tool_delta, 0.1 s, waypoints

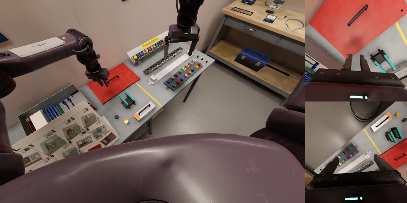R 123 329 442, 0 100 -1, -99 0 -17, 110. L -308 535 422, 0 100 -1, 100 0 -5, 23. Base. Camera 665, 0 87 49, 100 0 0

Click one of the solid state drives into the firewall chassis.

R503499498500499500500 L498501498500501500500 B526478460
